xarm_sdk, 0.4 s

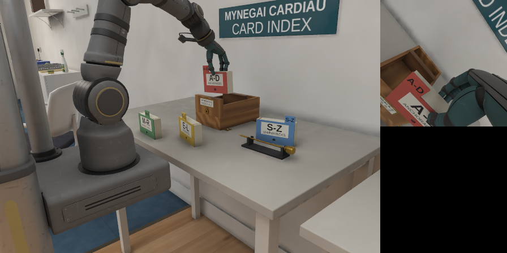R 537 128 220, 0 -8 -100, 100 1 0, 25, tips 13 21 104, 17 58 105, 3 59 105. Base. Camera -162 -651 344, 56 77 -30, 80 -60 -4
arm.set_servo_cartesian([536.9, 128.1, 219.8, 180.0, 4.5, 90.5])
arm.set_gripper_position(266)
arm.move_thumb(13.1, 20.5, 104.3)
arm.move_index(17.2, 58.2, 105.2)
arm.move_middle(3.3, 58.6, 105.4)
base.move(0.0, 0.0, 0.0)

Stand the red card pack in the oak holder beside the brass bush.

arm.set_servo_cartesian([572.8, 185.8, 212.3, 179.6, 4.9, 89.6])
arm.set_gripper_position(114)
arm.move_thumb(14.1, 33.0, 101.7)
arm.move_index(17.7, 50.1, 103.5)
arm.move_middle(3.5, 54.1, 104.2)
base.move(0.0, 0.1, 0.0)
